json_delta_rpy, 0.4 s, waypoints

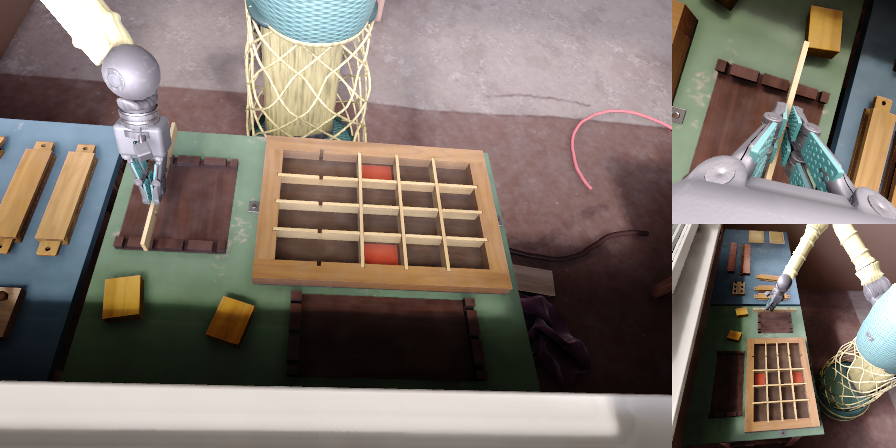R 647 -441 98, 35 -8 -93, -21 -98 0, 6. Camera 1185 -270 836, -48 19 -86, 21 97 10

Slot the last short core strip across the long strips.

{"arm": {"position": {"x": 31.2, "y": 143.7, "z": -0.2}, "rotation": {"roll": -0.1, "pitch": -0.7, "yaw": 0.0}, "grip": 0.00}}
